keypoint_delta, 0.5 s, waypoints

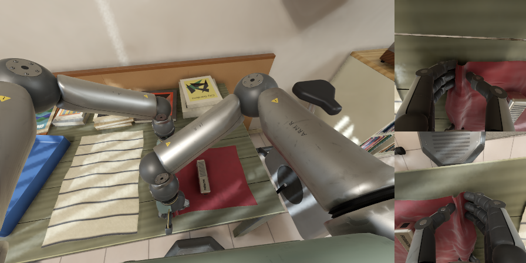R -90 645 158, 0 100 0, -99 0 -14, 16, tips 0 -19 145, 23 16 146, 0 15 146, -23 15 146. L -125 645 380, -1 100 1, 99 0 13, 19, tips 0 20 144, 23 -15 146, 0 -17 146, -23 -18 146. Base. Camera 663, -1 77 64, 100 1 0

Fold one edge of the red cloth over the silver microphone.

R506502503486501498515501502t500508500i500492500m500493500r500492500 L505503500487500497514501500t500493500i500509500m500509500r500507500 B500500500
